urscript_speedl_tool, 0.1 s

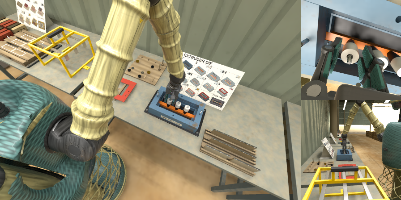R 174 764 537, 0 100 0, 90 0 -44, 46. Base. Camera 863, 4 82 57, 100 -5 0

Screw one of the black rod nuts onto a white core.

speedl(in_tool([0.000, 0.000, -0.057, 0.00, 0.00, 0.00]), a=5)
rq_move(150)
set_base([0.000, 0.000, 0.00])
